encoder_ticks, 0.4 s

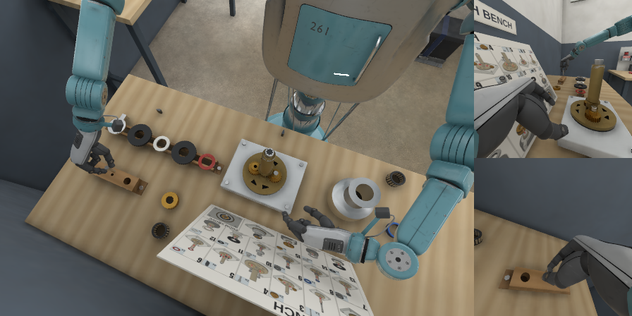R joints 89 60 -110 71 72 -30 55, 594 -467 99, 9 19 -98, 91 -41 1, 2, tips 15 35 125, 16 59 125, 6 45 65. L joints 53 20 -46 49 113 -72 -42, 510 65 100, -46 -58 -67, -59 76 -26, 31, tips 15 -15 124, 15 -78 125, 6 -44 74. Torso joints 368. Base. Camera 643 -20 725, -32 -17 -93, -39 92 -4
3059,2736,797,2858,2866,1706,2670,2,15,35,125,16,59,125,6,45,65,2654,2272,1529,2609,3335,1228,1569,31,15,-15,124,15,-78,125,6,-44,74,368,0,0,2048

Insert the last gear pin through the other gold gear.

3086,2778,786,3114,2646,1622,2900,0,16,42,123,17,53,123,6,45,64,2654,2272,1529,2608,3335,1228,1569,31,15,-14,124,15,-78,125,6,-44,74,368,0,0,2048
